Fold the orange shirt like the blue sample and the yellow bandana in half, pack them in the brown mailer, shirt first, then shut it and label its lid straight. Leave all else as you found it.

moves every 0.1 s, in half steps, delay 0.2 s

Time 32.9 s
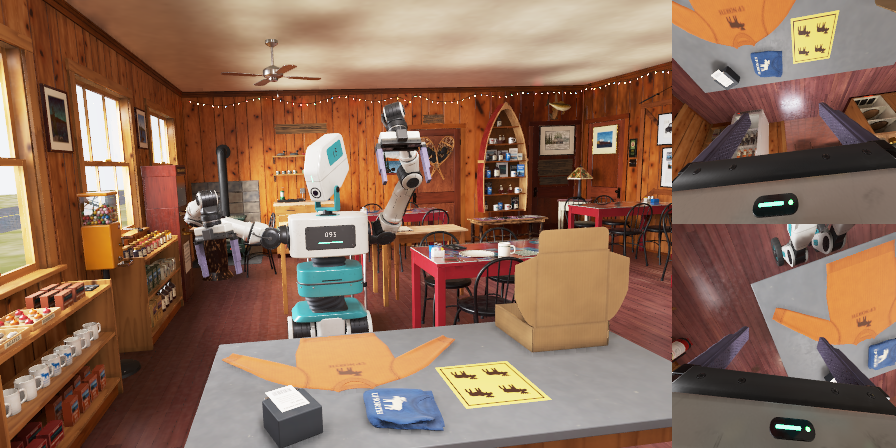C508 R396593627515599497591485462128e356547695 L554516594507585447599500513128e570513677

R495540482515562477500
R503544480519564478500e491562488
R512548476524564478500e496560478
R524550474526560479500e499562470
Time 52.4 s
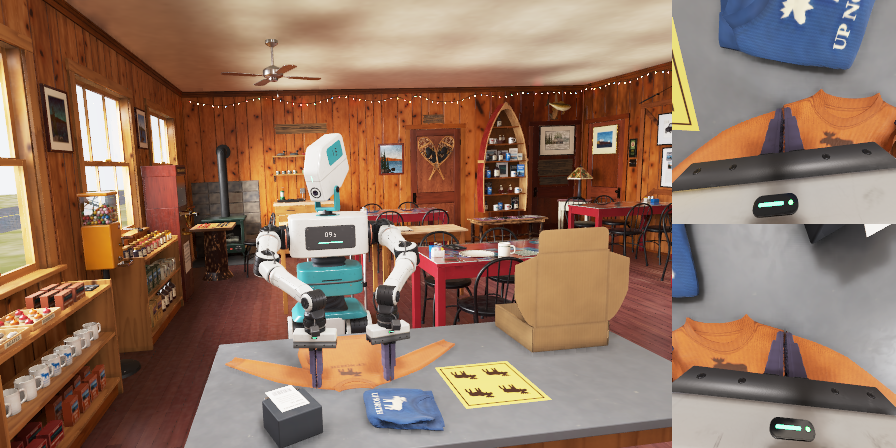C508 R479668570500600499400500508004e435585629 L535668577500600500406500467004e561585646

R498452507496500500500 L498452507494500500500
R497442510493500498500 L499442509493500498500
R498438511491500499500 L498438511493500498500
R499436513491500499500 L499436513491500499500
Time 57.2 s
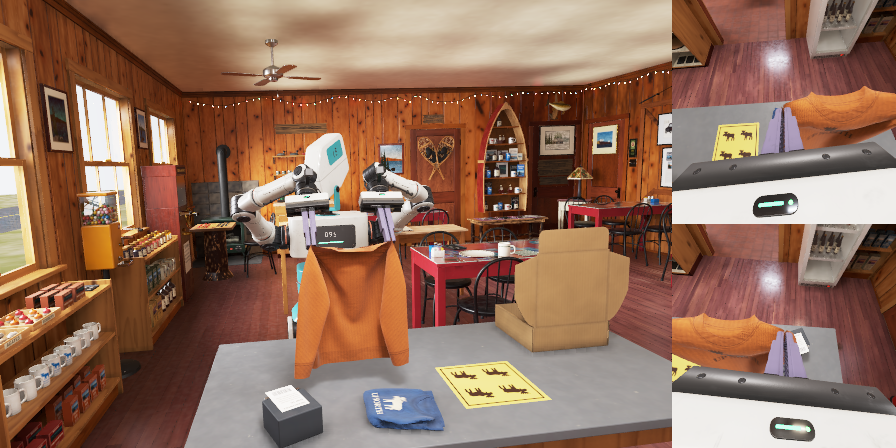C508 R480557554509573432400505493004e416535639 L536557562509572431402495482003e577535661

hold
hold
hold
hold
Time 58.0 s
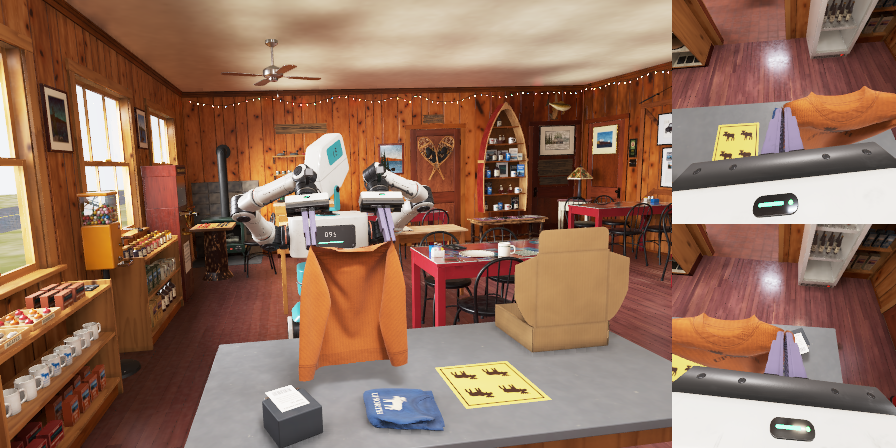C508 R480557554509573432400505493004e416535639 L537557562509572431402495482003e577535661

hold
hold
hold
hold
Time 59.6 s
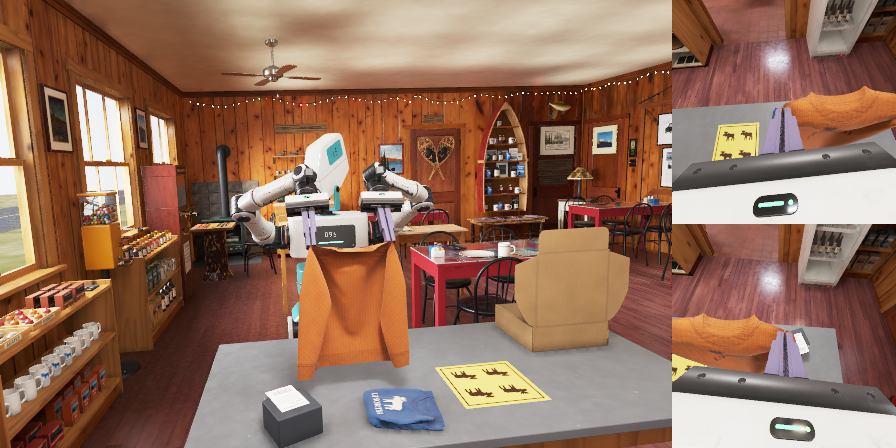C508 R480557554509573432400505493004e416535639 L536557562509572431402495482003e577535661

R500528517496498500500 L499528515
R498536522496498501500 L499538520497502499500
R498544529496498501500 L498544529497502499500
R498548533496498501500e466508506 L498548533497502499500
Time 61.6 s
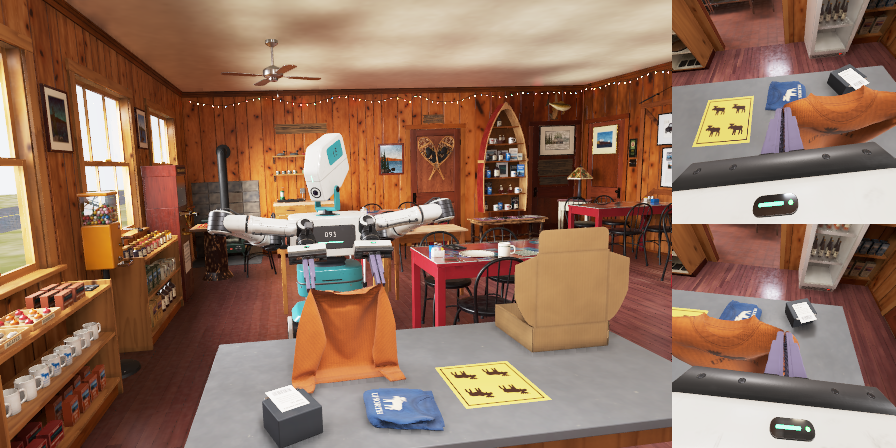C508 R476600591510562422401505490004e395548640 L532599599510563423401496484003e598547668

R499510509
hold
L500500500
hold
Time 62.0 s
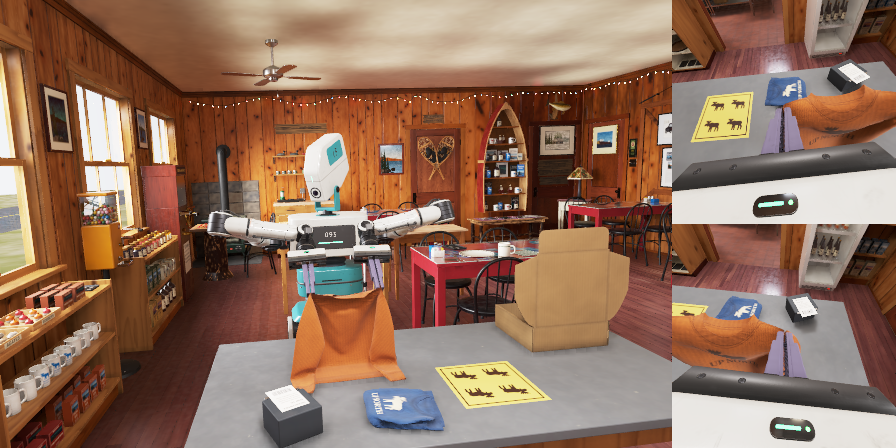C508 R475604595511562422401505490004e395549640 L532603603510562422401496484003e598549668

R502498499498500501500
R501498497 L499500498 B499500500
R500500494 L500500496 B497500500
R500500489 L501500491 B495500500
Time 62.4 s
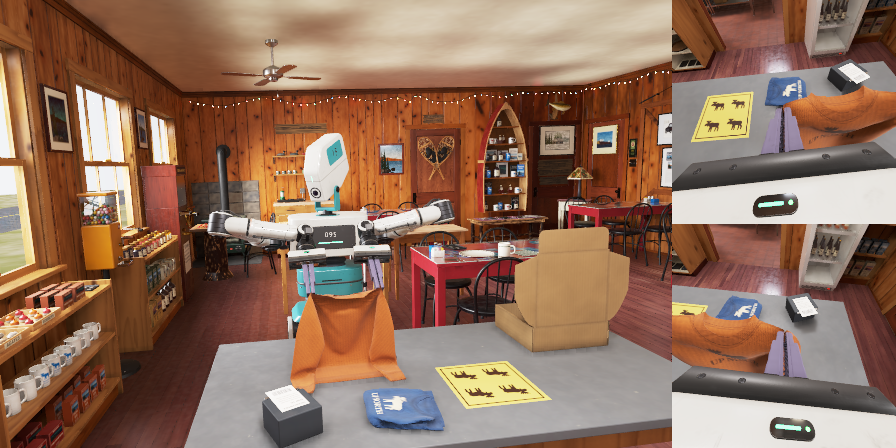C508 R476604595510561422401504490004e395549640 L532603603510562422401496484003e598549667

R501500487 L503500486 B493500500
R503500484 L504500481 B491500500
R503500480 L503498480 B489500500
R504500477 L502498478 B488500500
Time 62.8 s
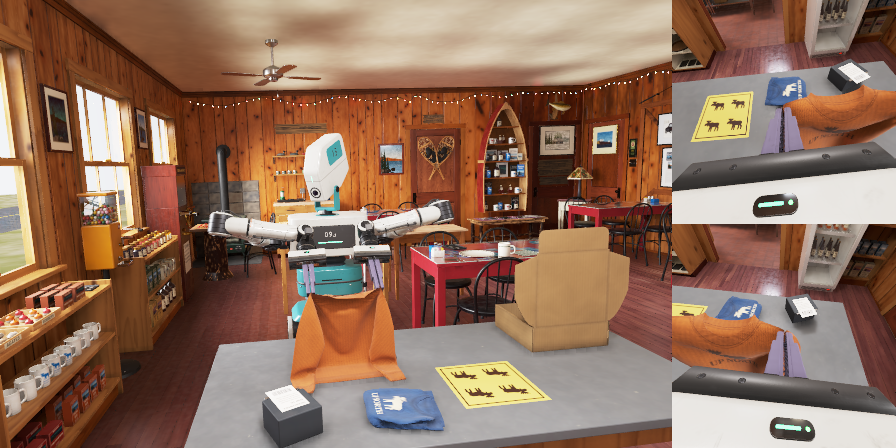C508 R476604595510561422401504490004e395550641 L532604603510562422401496484003e598549669

R503500475 L503498475 B487500500
R505500473 L505500473 B486500500
R504498471 L504500471e497498499 B485500500
R504498471e502498499 L504500471 B484500500
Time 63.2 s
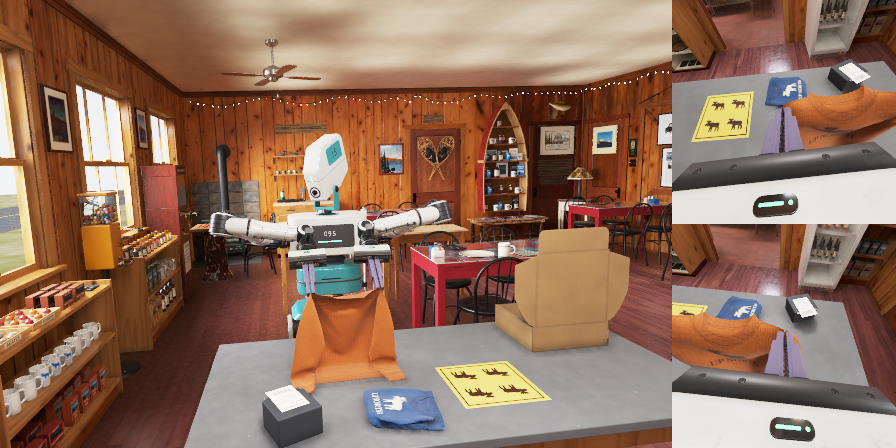C508 R476604595510561422401504490004e395551646 L532603603510562422401496484003e597550674

R502500471e504498499 L502500471 B485500500
R504498471 L503500473 B485500500
R504500471 L505500473 B486500500
R503500475 L505500474 B487500500
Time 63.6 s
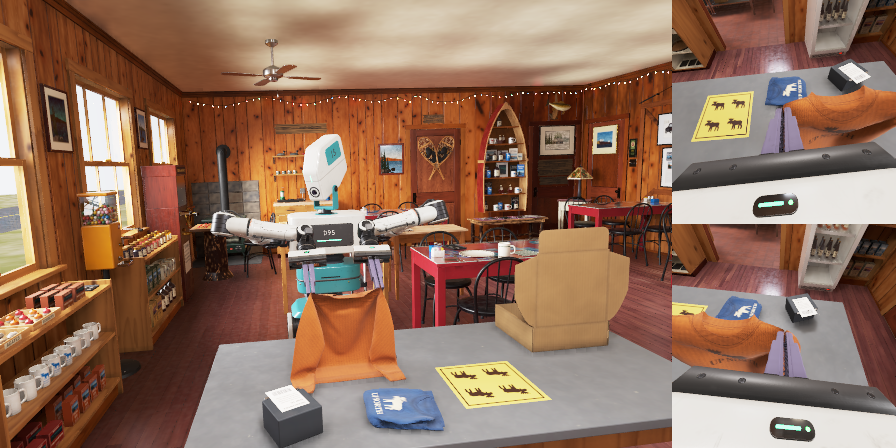C508 R476604595510561422401504490004e395551652 L532603603510562422401496484003e595550680

R503500480 L502500478 B488500500
R504500481 L503500480 B490500500
R503500484 L503498484 B492500500
R502500489 L502500489 B494500500
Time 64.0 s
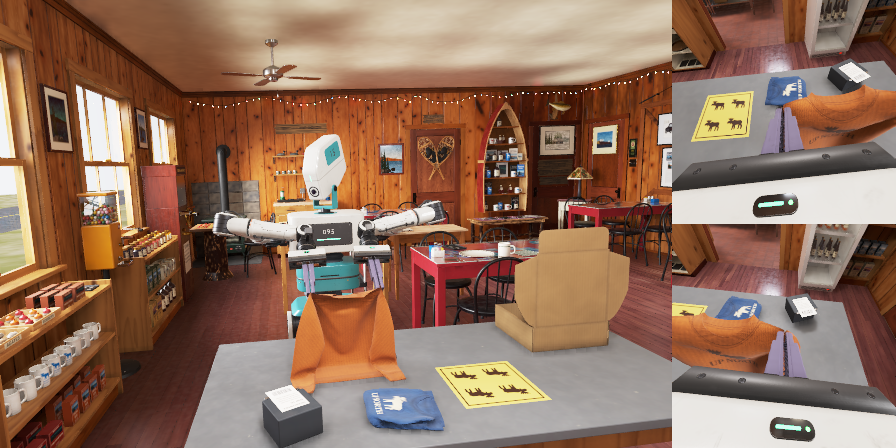C508 R475604596510561422401504490004e395552657 L532604603510562422401496484003e593551685

R502500493 L499500492 B496500500
R500500496
hold
L502500499
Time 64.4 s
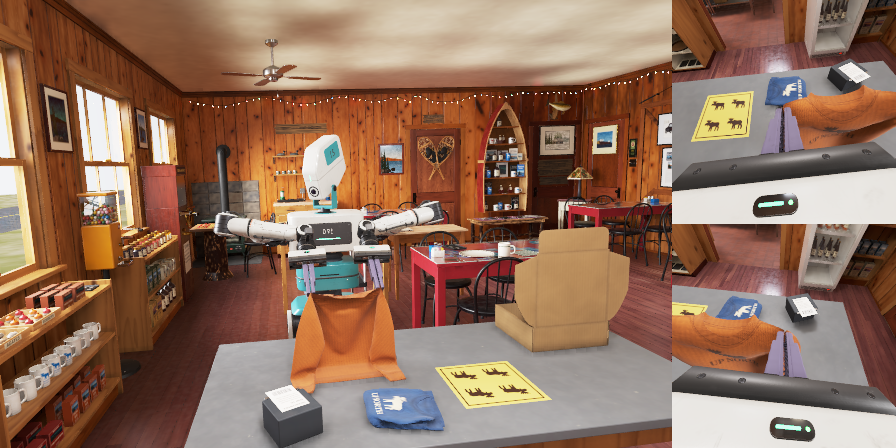C508 R476604596510561422401504490004e395552660 L532603603510562422401496484003e593551687

hold
hold
hold
hold
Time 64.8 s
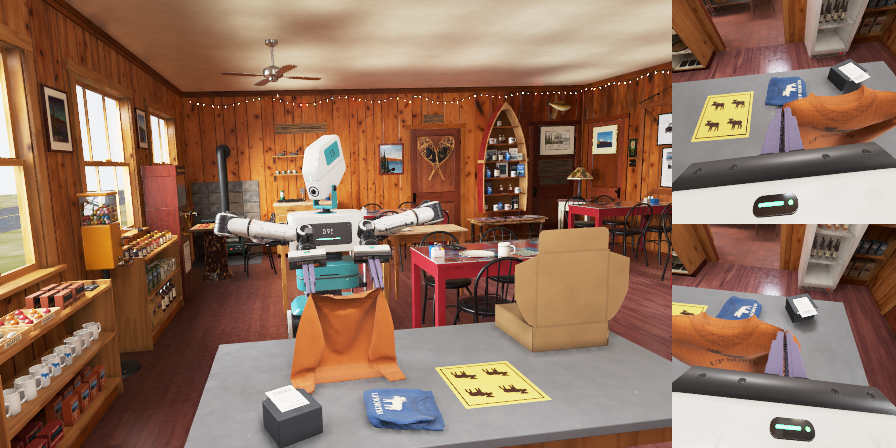C508 R476604595510561422401504490004e395553660 L532603603510562422401496484003e593551687

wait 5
R500506506 L498506507
R499512513 L499512513
R497520520 L499520520
R495526527 L497526527
R496532534 L496532534
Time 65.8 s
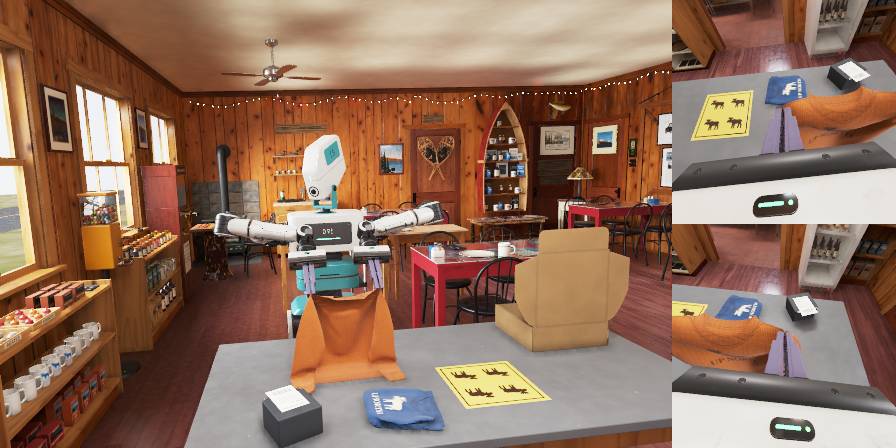C508 R475605597510561422401504490004e395553660 L532605604510562422401496484003e593552687

R495536536503500501500 L495536536
R495536538 L493538539502500499500
R495538538 L495536538
R494538541e501512497 L495538538503500501500e501510497
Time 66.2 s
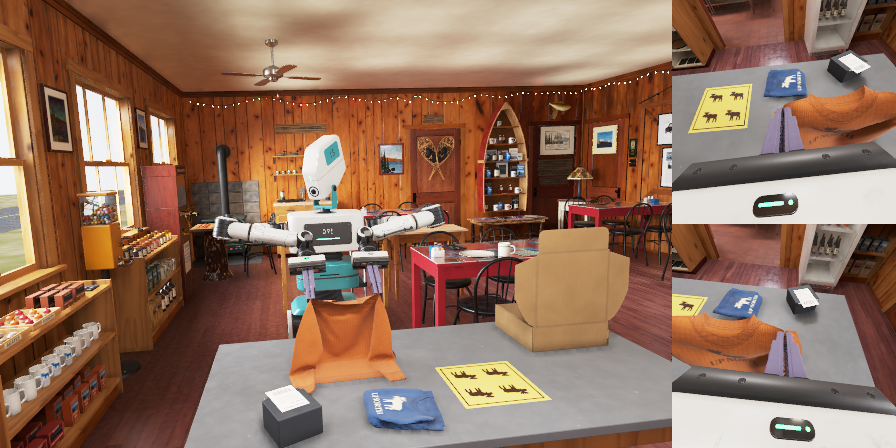C508 R475612604510562422401504490004e394556659 L531611611510562422401496484003e594555687

R494538541e503510497 L496538540e499510496
R495536538502500499500 L494536541
R495536538 L493538539
R495538538 L495538538
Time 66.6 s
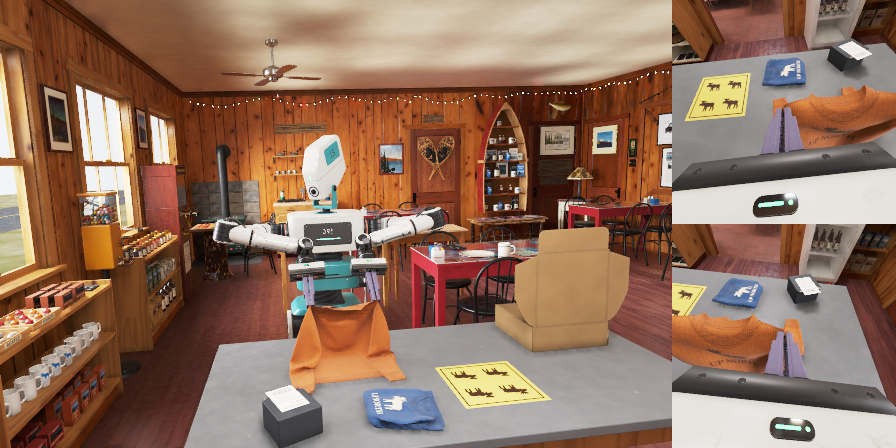C508 R473620613510562422401504490004e394559658 L530620620510563423401496484003e594558686

R495538538 L495538538
R496538540503500501500 L495536538
R496536540 L495538538e489522489
R493536539e516520492 L493538539502500499500e487520488
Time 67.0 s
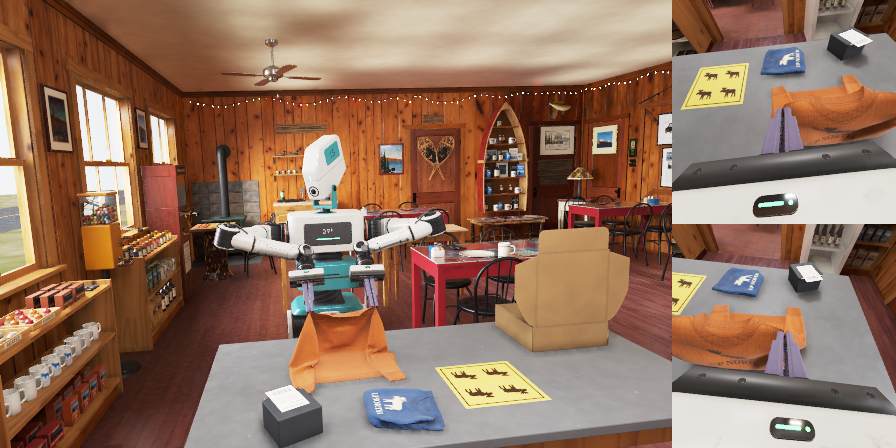C508 R472628621510562423401504490004e395564657 L528628629510563423401496484003e593563684

R493538539e518522491 L495536538e485526489
R495538538 L495538538e487530488
R495538538 L495538538e487532488
R495536538 L493536539
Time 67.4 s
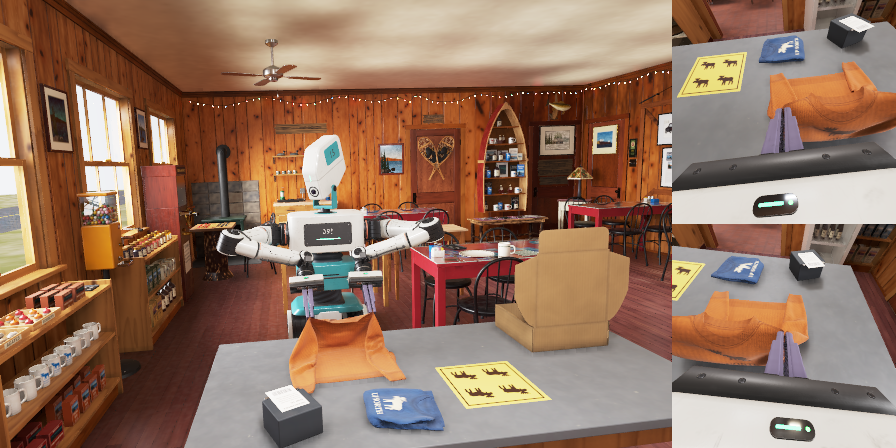C508 R471637630510563423401504490004e399569655 L527636637510563423401496484003e591569682

R493536539503500501500 L494538541503500501500
R494538541 L496540540e481530490
R496538540 L495536538
R496534534 L496534534e477530490
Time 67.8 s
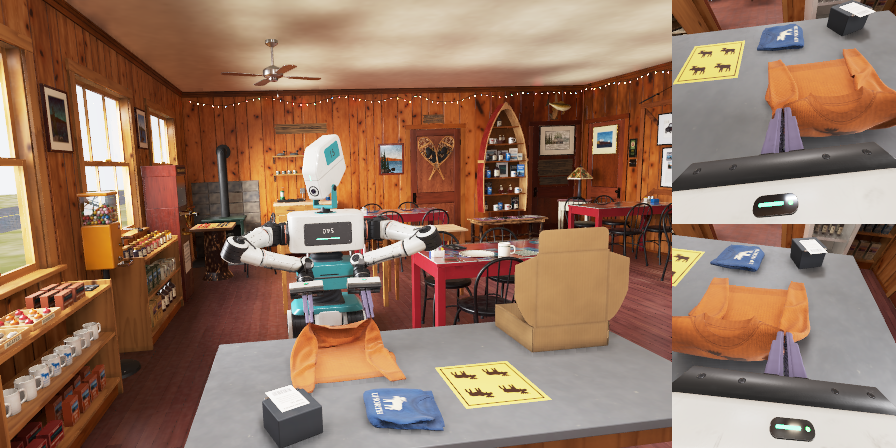C508 R470645639510564424401504490004e403577654 L526645646510564424401496484003e588576679

R496528529e526518495 L496530529e468510482
R498522522e529502493 L498522522e467494480
R497514516e524496495 L497514516e475494484
R498508507e512496498 Le486498492
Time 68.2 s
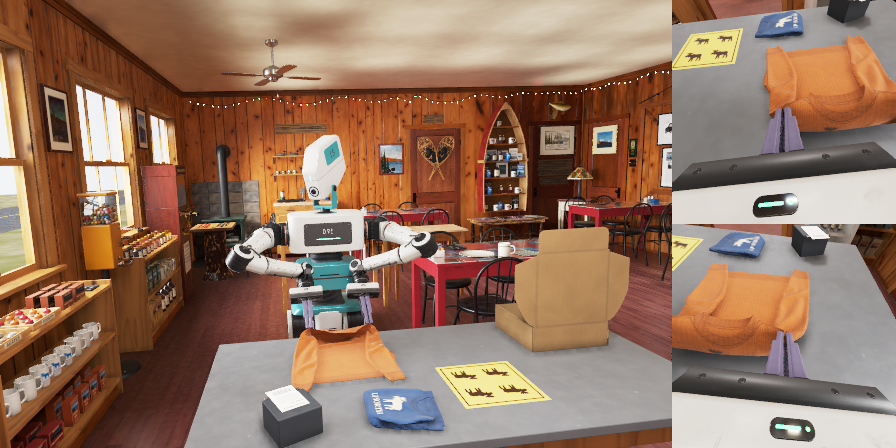C508 R469652646510564424401504490004e408584653 L525652654509564424401496484003e582581676

L501502502
hold
hold
hold
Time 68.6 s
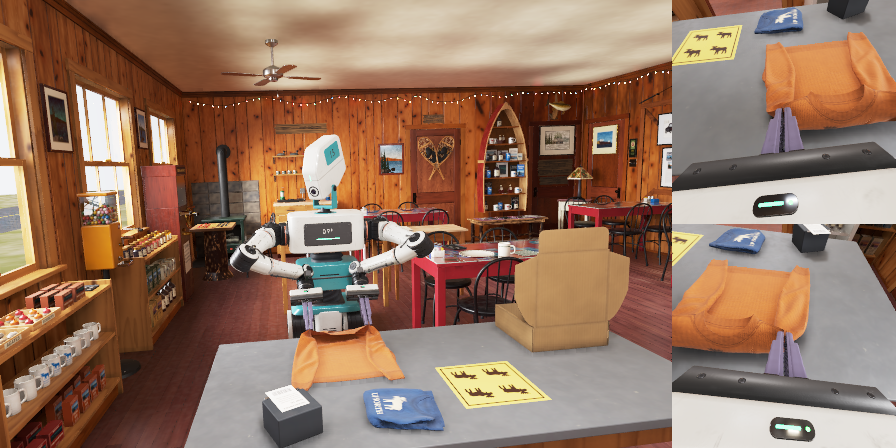C508 R469654648510564424401504490004e411583652 L525654656510564424401496484003e579580674

hold
R499500498 L500500496 B499500500
R500500494 L502500493 B497500500
R502500489 L501500491 B495500500
R504498488 L501500487 B493500500
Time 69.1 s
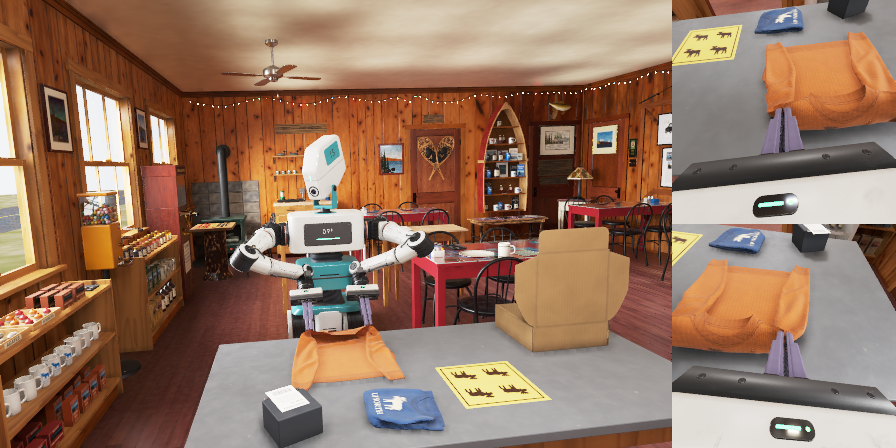C508 R469654648510564424401504490004e411583652 L525654655510564424401496484003e579580675

R503498484 L502500482 B492500500
R502500482 L502498482 B491500500
R502500478 L503500480 B489500500
R503500475 L503500475 B488500500
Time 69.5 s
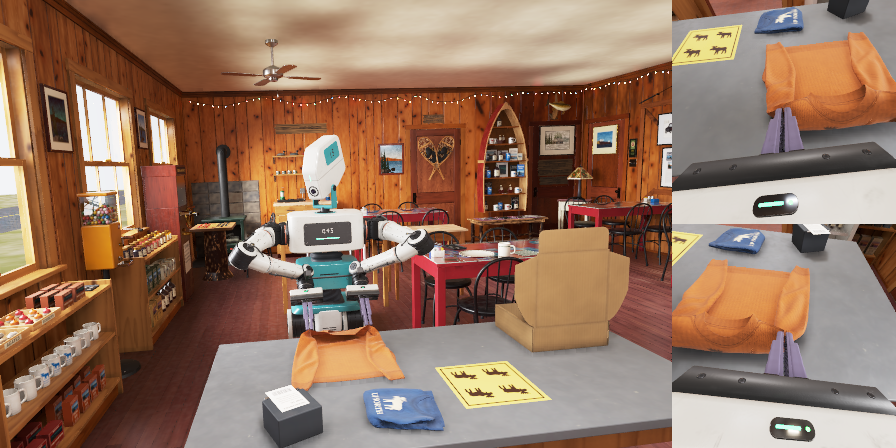C508 R469654648510564424401504490004e409582655 L525654655510564424401496484003e580579678

R503500475 L505498473 B487500500
R505500473 L505500473e503484503 B486500500
R506498470 L504500471 B485500500
R503498469e492482501 L504500471 B484500500
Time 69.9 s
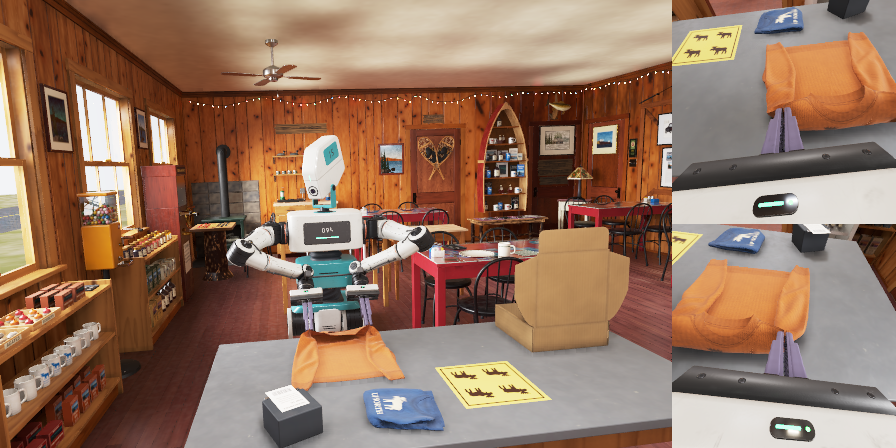C508 R469654648510564424401504490004e406580661 L525654655510564424401496484003e582577684

R503500469e494480500 L505500468 B484500500
R505500468 L503500469 B484500500
R505500468 L503500469 B484500500
R503500469 L505498468 B484500500
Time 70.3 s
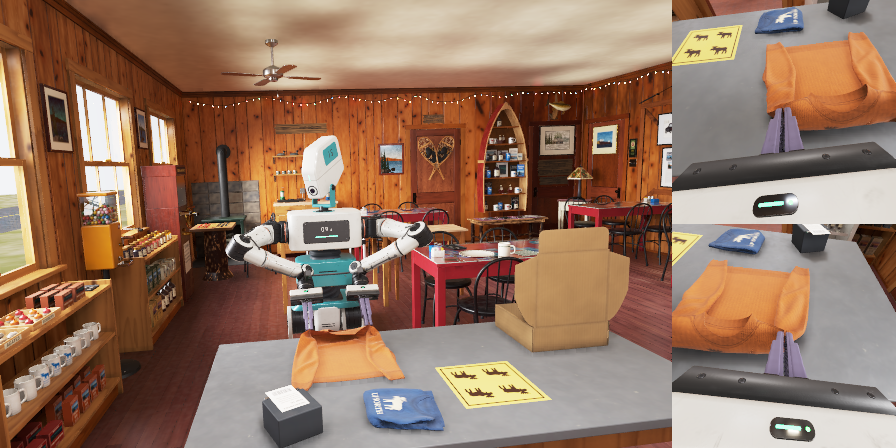C508 R469654648510564424401504490004e404576668 L525654655510564424401496484003e582573692

R504500471 L505498468 B485500500
R504500471 L504500471 B486500500
R505500473 L503502473 B486500500
R503500475 L503500475e496494500 B487500500
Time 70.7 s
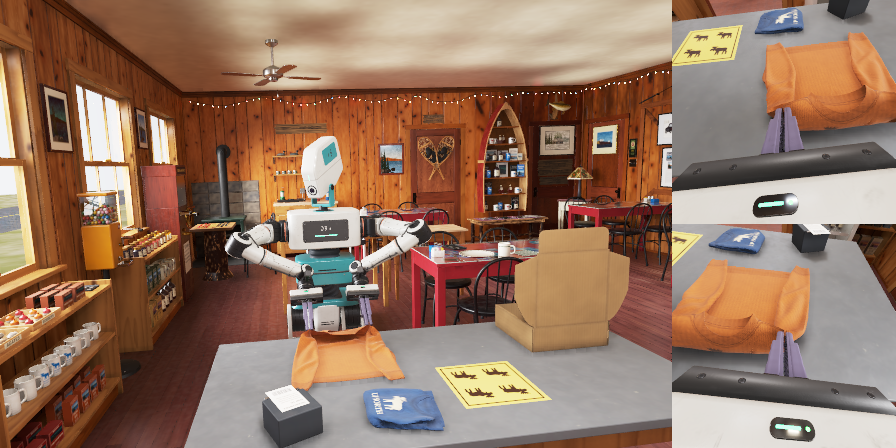C508 R469654648510564424401504490004e401575675 L525654655510564424401496484003e582572700

R504498477 L504498477e496492500 B488500500
R502500478 L503500480e498496501 B489500500
R502500482 L504500481e501500502 B491500500
R501500487 L503500484e500494500 B493500500
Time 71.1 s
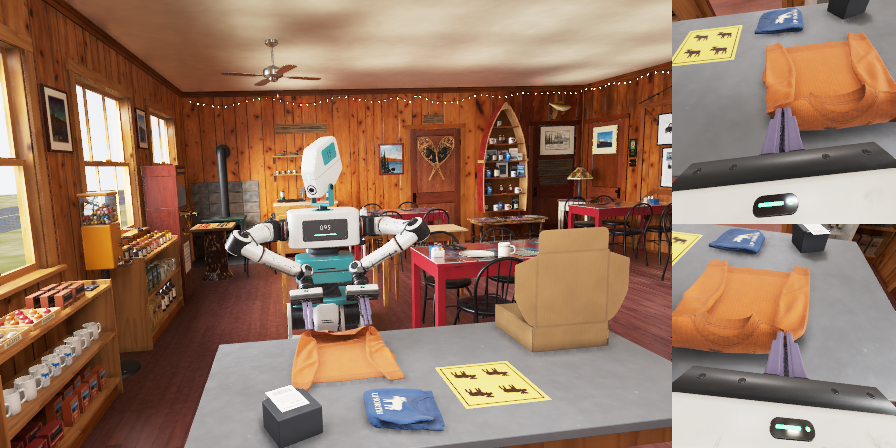C508 R469654648510564424401504490004e400574681 L525654655510564424401496484003e582571705

R502500489 L502500489e496498500 B494500500
R501502491 L502500493 B495500500
R500500496 L500500496
R501498497
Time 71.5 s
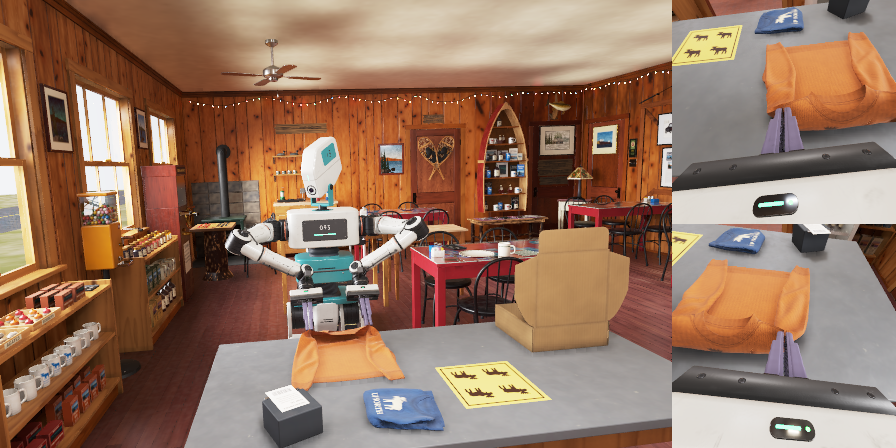C508 R469654648510564424401504490004e399573685 L525654655510564424401496484003e581570709

hold
hold
hold
L500500500
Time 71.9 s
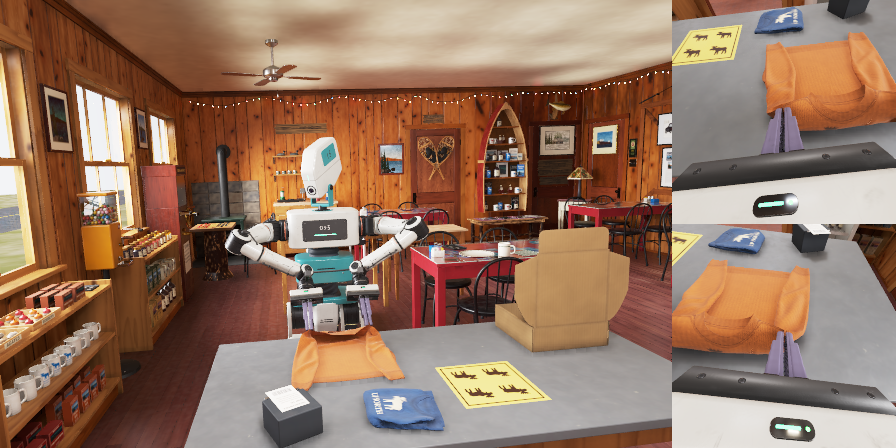C508 R469654648510564424401504490004e399573685 L525654655510564424401496484003e581570710

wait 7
R498502507 L499502509498500501500
R497504516497500499500 L498502518
R495504527493500498500 L497504527496500500500
R496506534493500498500e512514498 L498506533493500498500e489512493
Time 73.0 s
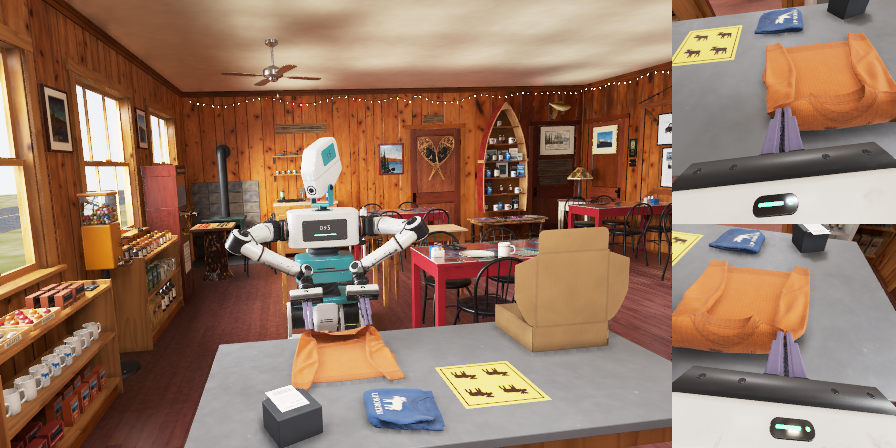C508 R469654649510564424401504490004e399573685 L525654656509564424401496484003e582570710

R496508536494500500500e531496492 L496508536493500498500e468500484
R495508536494500500500e557472487 L496508536493500498500e447474473
R495508536494502500500e568464487 L497508537493498498500e432464466
R494508534496502500500e567472492 L498506535495498498500e429470471
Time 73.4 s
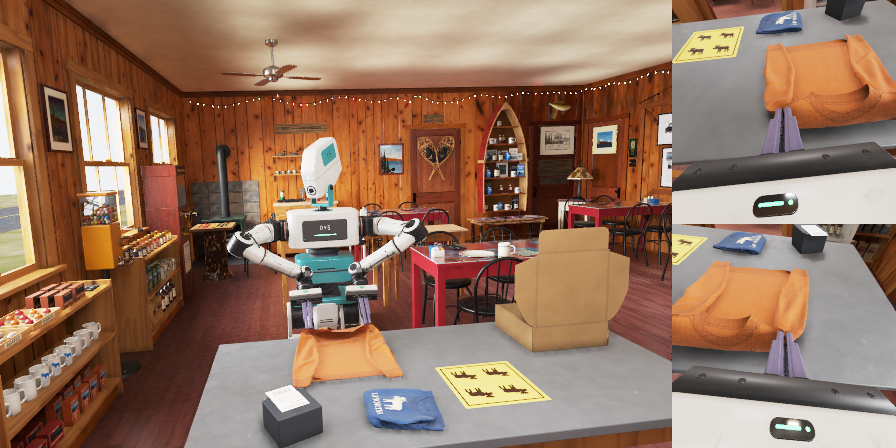C508 R468656655511560421401504490004e402575685 L524656663510561421401496485003e579572708

R494506528496502500500e554484495 L498506529496500500500e441480480
R495504521e538494498 L499504520497500499500e459492488
R497502510498500501500e519498499 L500502511e481498494
R499500503e506498500 Le496502500
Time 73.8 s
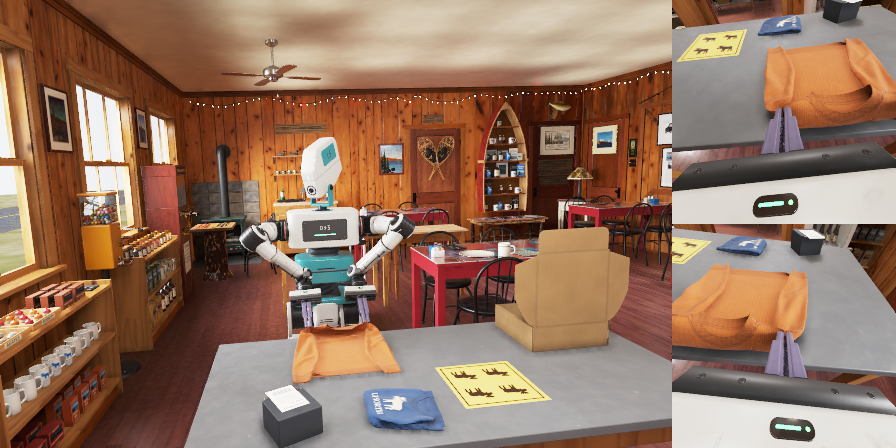C508 R467657663510556418401504490004e416570682 L524657670510557418401495485003e565566702

L500500500500500500500
hold
L500500500
hold
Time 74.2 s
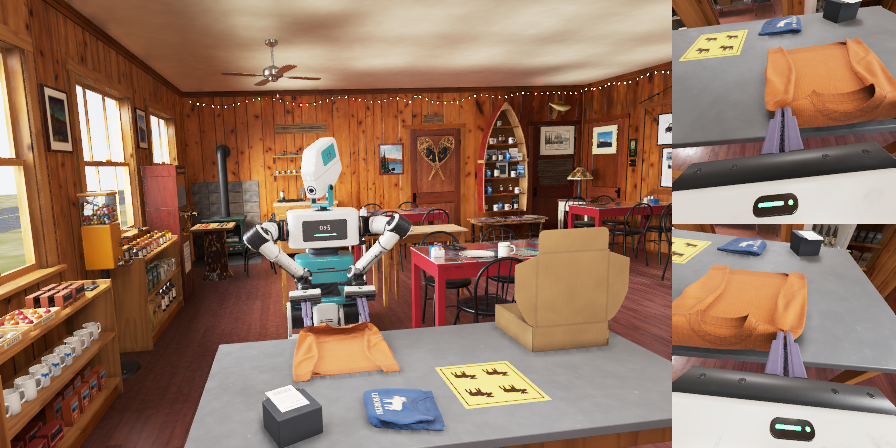C508 R466657664510556418401504490004e418569682 L524657671511556418401496484003e562566701

hold
R502492493 L500490494
R503480486 L501480487e523488509
R502468478502500499500 L502468478e542488516
R504458471 L504458471501500502500e556486524
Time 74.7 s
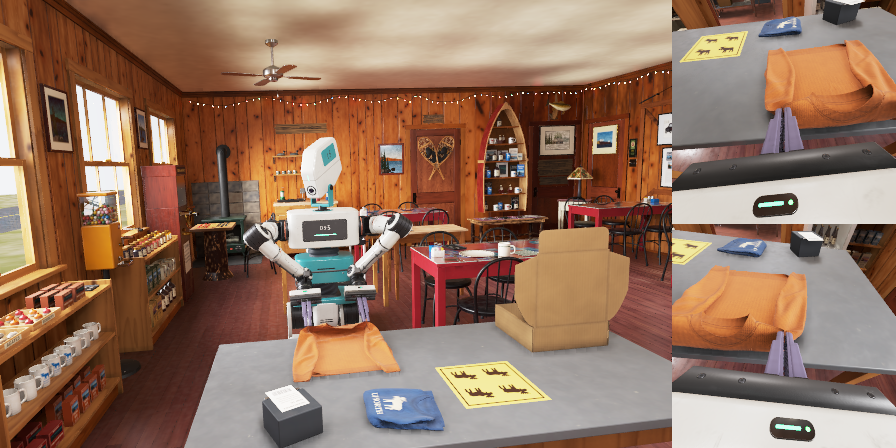C508 R467656663510556418401504490004e418569682 L523656670511556418401496485003e563565702

R505448464502500499500 L505448464503500501500e549466526
R506442459503500501500 L506442459
R505438457 L504438456503500501500
R505438457502498499500e471442524 L505438457
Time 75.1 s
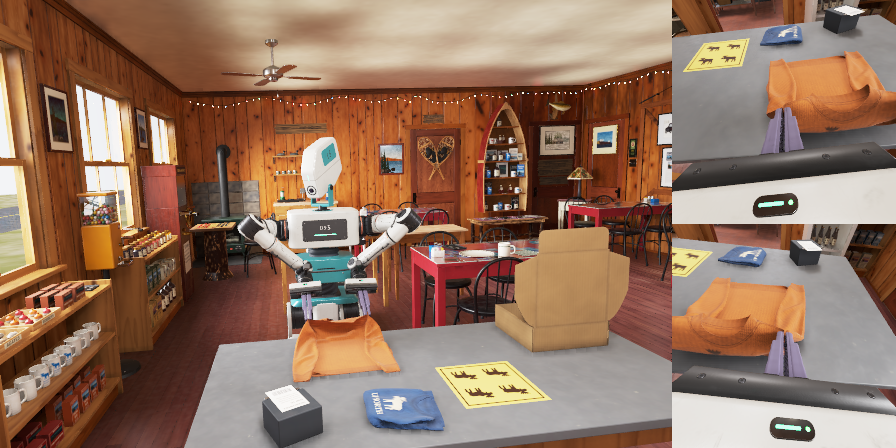C508 R468646656510557419401504491004e413559684 L525646663511557419401496484003e573560706

R505440457502498499500 L505438457
R507440457504500499500e465464522 L505440457502500499500e511448528
R507438457e460480517 L505440457e509450529
R505438457503500501500e468478518 L505438457503500501500e511458528
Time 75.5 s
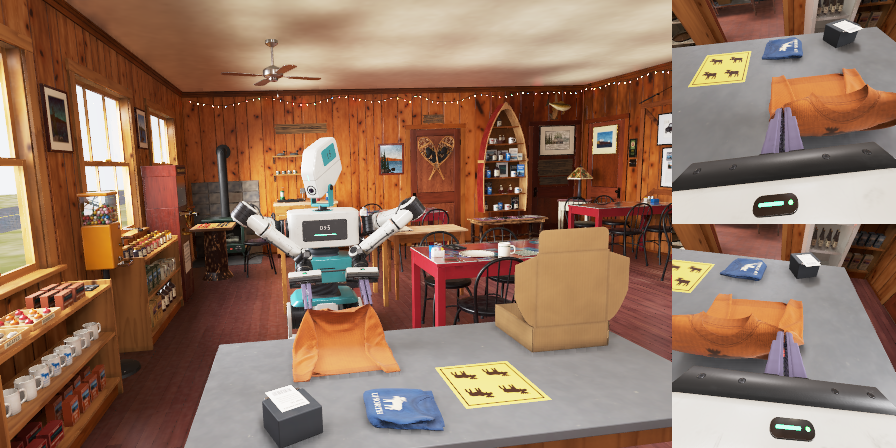C508 R469633647511559420401505490004e406546689 L526633654510559420401495484003e578549712

R505440457e480470520 L505438457e508462527
R508440459502500499500e488468519 L505440457502500499500
R505446462502500499500 L505446462502500499500
R504452466 L502454467
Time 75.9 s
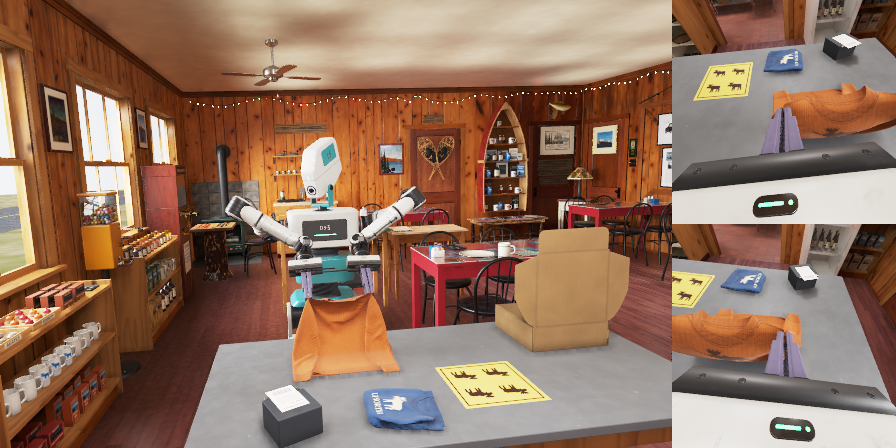C508 R470619637510560421401504490004e399540693 L527619644510560421401495484003e580539718

R503464475 L503466475
R503476484 L503474484500502500500
R501488491500500500500 L502486493
hold
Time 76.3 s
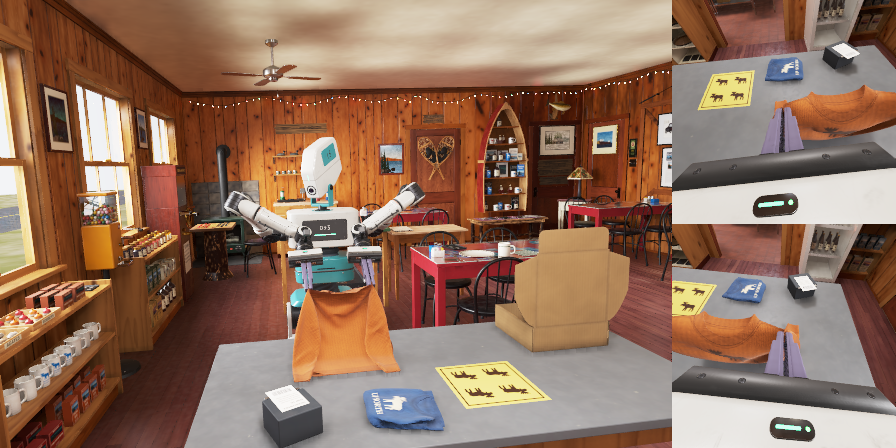C508 R471610630511561422401505490004e398536696 L527610638510561421401496484003e580535721

hold
hold
L500500500 B503500500
B515500500
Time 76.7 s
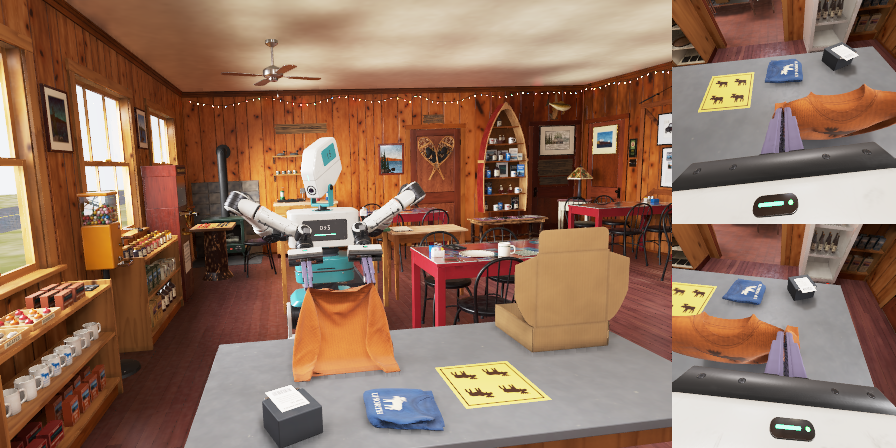C508 R471609630511561422401505490004e398535697 L528609637510561421401496485003e580534722

B530500500
L500506494503500501500 B544500500
B551500500
B551500500
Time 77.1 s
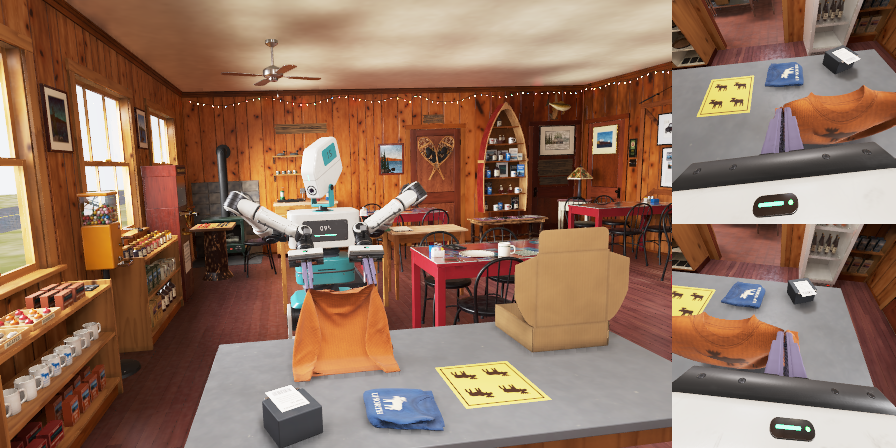C508 R473609621511561421401505490004e399535690 L529608629510561421401496485003e581534716

B544500500
L501498502 B532500500
R500496504500500500500 B516500500
hold
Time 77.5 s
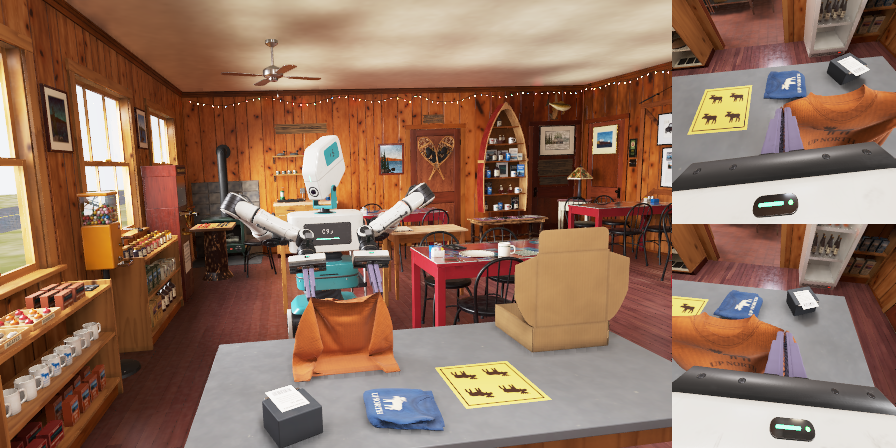C508 R475609600511561422401505490004e401535669 L531609607509562422401495484003e584534694

hold
hold
hold
hold
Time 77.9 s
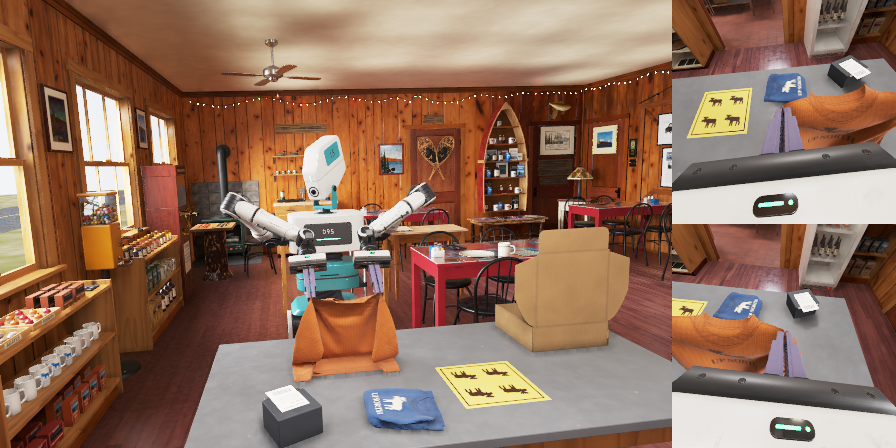C508 R476608598511561422401505490004e402535665 L532609606509561422401495484003e585534690

hold
hold
R500492496 L500492496
R501482491 L501482491
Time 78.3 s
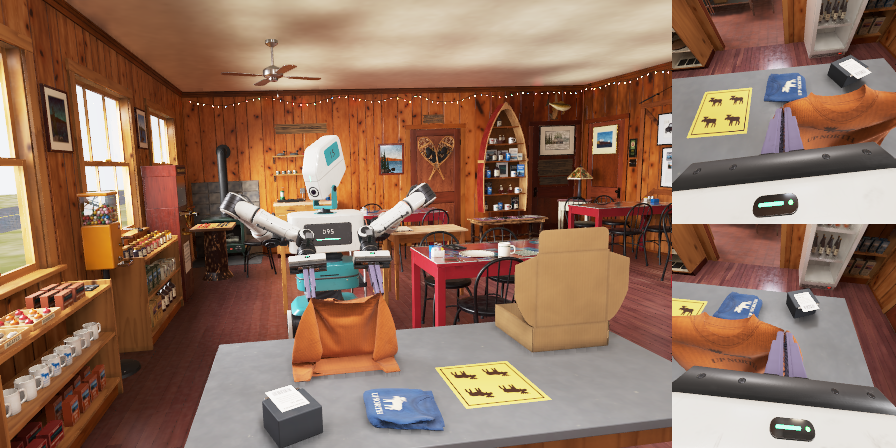C508 R476609598510561422401505490004e402535665 L532609606509561422401495484003e585534690

R502470489 L501470487
R503460484 L503460484
R503452480 L503452480
R503446475e503480514 L503446475e493480511
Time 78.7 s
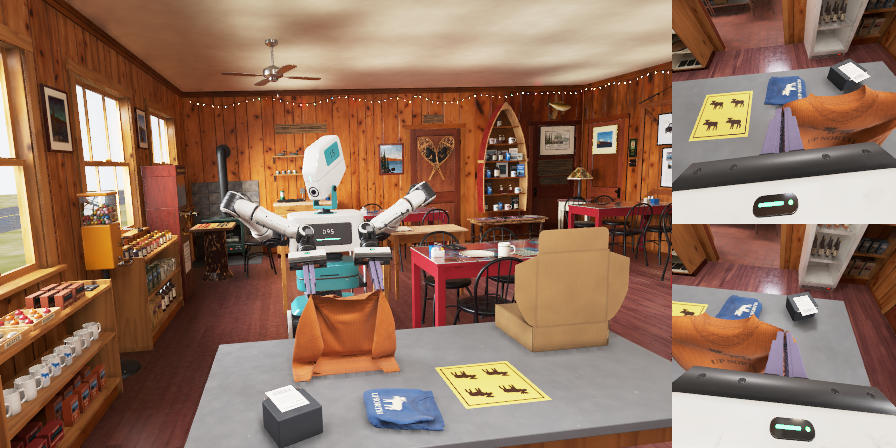C508 R476604596510562422401505490004e402534666 L532604603509562422401495484003e585533691

R503444473e505478513 L503444475e490478512
R503444475 L502444476
R503444475 L503444475
R503444475 L503444475
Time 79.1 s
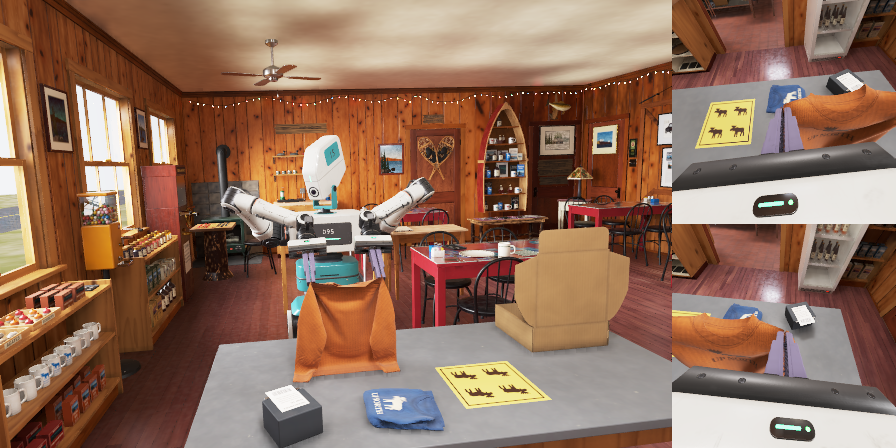C508 R476592591510562422401505490004e402530668 L533592598510562422401495484003e584529694

R503444475 L503444475
R503446475 L503444475
R503446475 L503446475
R503444473498500501500e517486504 L503444473e481486501
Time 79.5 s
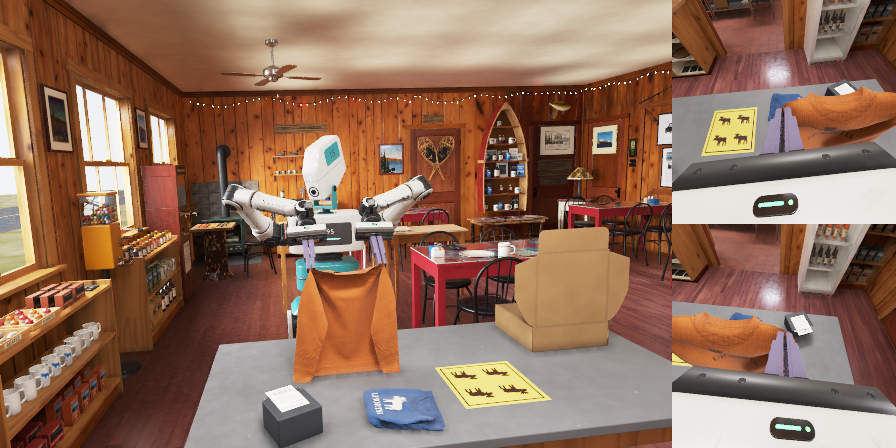C508 R477580585510562422401505490004e403528670 L533580592509562422401495484003e582527695

R503444473 L503446473
R504446471 L502446471497500499500
R505452464 L504452464
R505458457 L505456457
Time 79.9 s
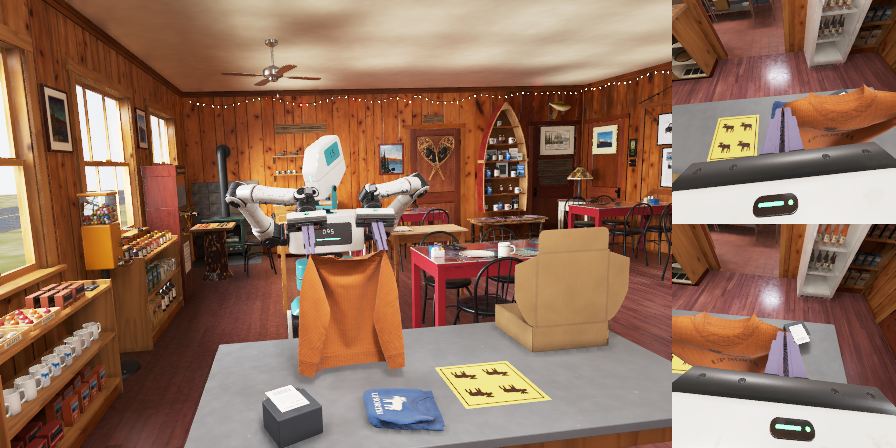C508 R478568579510561422401504490004e406526670 L534568587510562422401495484003e579524695

R506464453497500499500 L508464452497500499500
R506470448496500500500 L508470448
R508478443496500500500 L508478443496500500500
R508484441496500500500 L508486441
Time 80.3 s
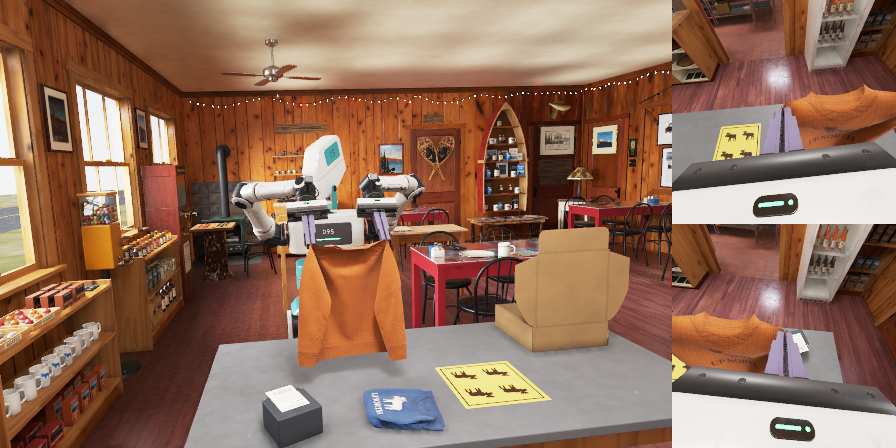C508 R479559570510561422401504490004e412526668 L535559577510561421401496484003e574525691

R507490446 L507488446496500500500
R504492456496500500500 L506490455
R504492466 L504494466
R504494477 L502496476497500499500
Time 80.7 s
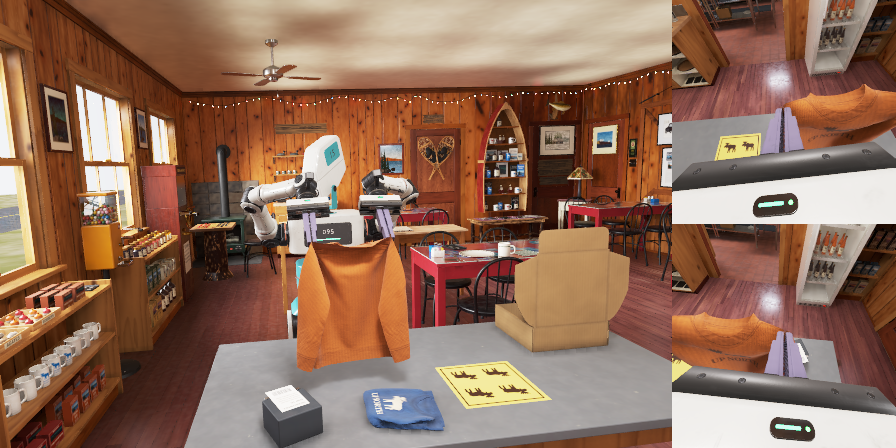C508 R481556557510560420401504490004e421530664 L537556565510560420401496484003e566529684

R502498489
L501498497
hold
hold
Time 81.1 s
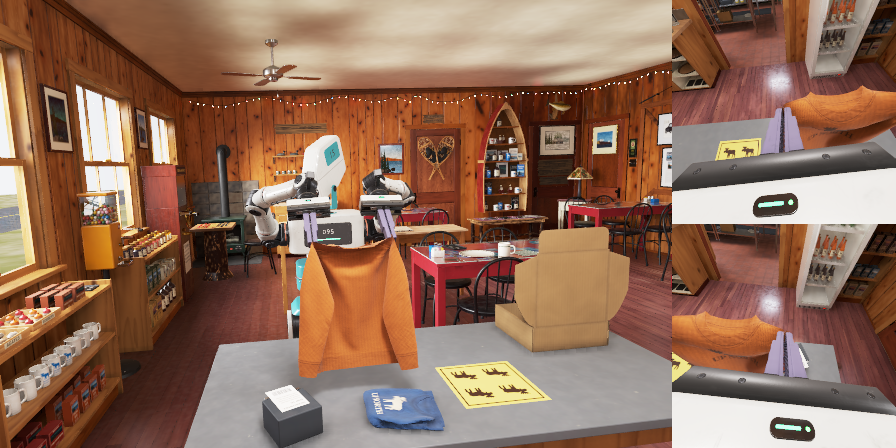C508 R481555553510559420401504490004e426533662 L537555560510559420401496484003e562532681

hold
hold
hold
hold
